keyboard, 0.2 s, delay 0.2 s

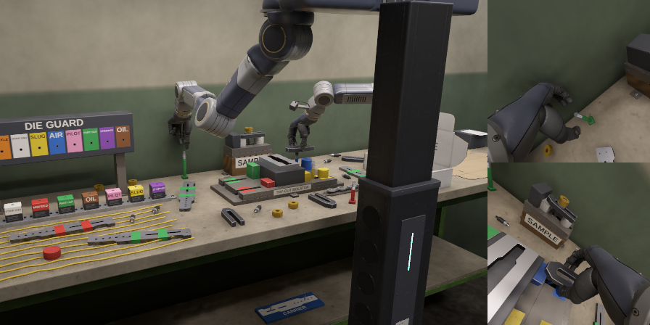R 205 390 1614, 0 100 0, -46 0 89, 34, tips 15 22 124, 24 71 126, 6 71 125, -10 42 56, -22 42 51. L -217 379 1609, 0 100 0, 35 1 -94, 51, tips 15 -14 124, 24 -80 125, 6 -80 125, -10 -41 66, -22 -39 59. Base. Camera 518, 0 27 96, 100 -1 0

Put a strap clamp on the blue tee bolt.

R> f14 s1 x15 L> z5
